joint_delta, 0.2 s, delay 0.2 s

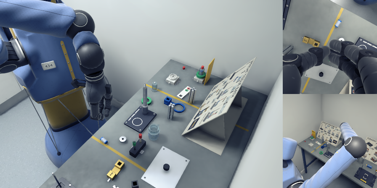R joints 146 13 -126 101 -60 50 41, 700 -2 252, -1 0 -100, -67 74 1, 0, tips 0 -11 176, 15 8 177, -15 8 177. Torso joints 458. Base. Camera 1252 -192 899, -60 40 -70, 56 83 -1

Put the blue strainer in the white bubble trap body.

R495501487529540479200530t500484501i500517501m500518501 B500500500
